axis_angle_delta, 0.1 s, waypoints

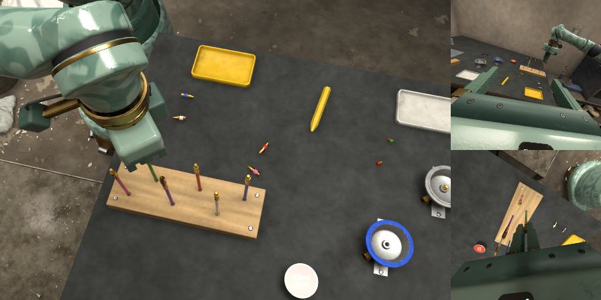R 626 -197 141, 1 1 -100, -99 16 -1, 7. L 453 257 240, 66 -74 -10, -74 -67 6, 110. Camera 861 -238 627, -32 24 -92, 60 80 0

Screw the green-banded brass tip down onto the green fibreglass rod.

right position: 0.2 -0.1 0.0; rotation: 0.00 0.00 -1.00 30.9; gripper: 0.5
left position: 0.1 -0.1 0.0
